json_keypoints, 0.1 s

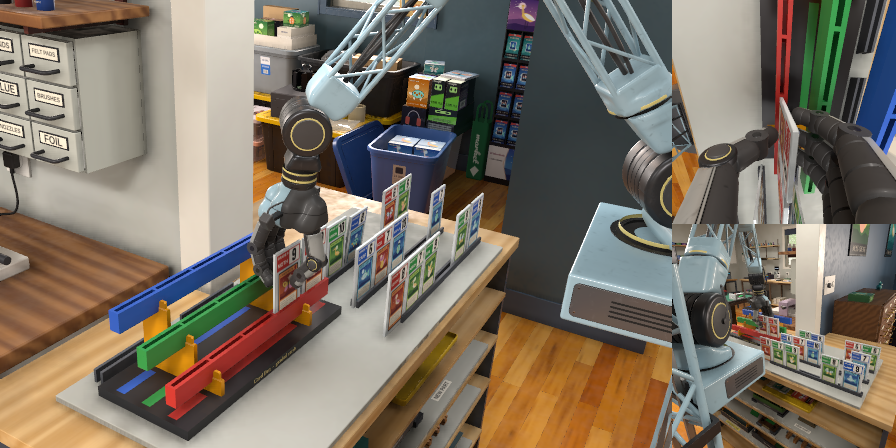R 639 270 154, 9 -1 -100, 99 -8 9, 14, tips 0 -20 176, 30 18 178, 0 17 178, -30 18 178. Base. Camera 92 1245 743, 39 -83 -40, -89 -45 5
{"arm": {"points": [628.1, 271.5, 273.8, 622.5, 271.8, 152.7, 656.1, 269.1, 155.9], "thumb": [0.0, -19.9, 175.7], "index": [30.3, 17.8, 177.7], "middle": [0.0, 17.3, 178.0], "ring": [-30.3, 17.9, 177.6]}, "base": [0.0, 0.0, 0.000]}

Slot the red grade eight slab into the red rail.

{"arm": {"points": [628.2, 271.7, 275.6, 622.0, 272.1, 154.4, 656.8, 269.2, 157.7], "thumb": [0.0, -20.9, 175.7], "index": [30.3, 18.2, 177.6], "middle": [0.0, 18.3, 178.0], "ring": [-30.3, 18.0, 177.6]}, "base": [-0.1, 0.0, 0.000]}
